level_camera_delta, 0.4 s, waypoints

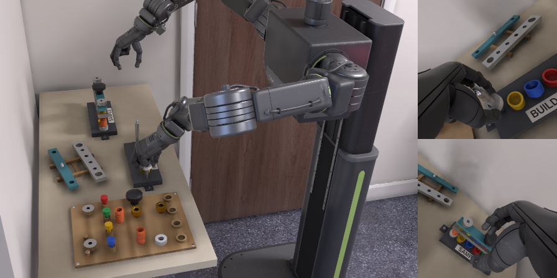R -218 641 1429, 0 100 0, -96 0 -27, 40, tips 13 13 104, 20 66 105, 5 66 105, -9 34 55, -18 32 50. L -134 801 1137, -4 98 18, 96 -1 27, 20, tips 12 -24 104, 20 -56 105, 5 -56 105, -8 -34 48, -18 -34 43. Base. Camera 856, 2 53 85, 100 -4 0

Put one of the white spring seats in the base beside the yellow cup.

R500500500500500500501t500500500i500500500m500500500r500500500l501500500 L501530499509500503485t501488496i499507498m500507498r500500501l500500500 B500500500
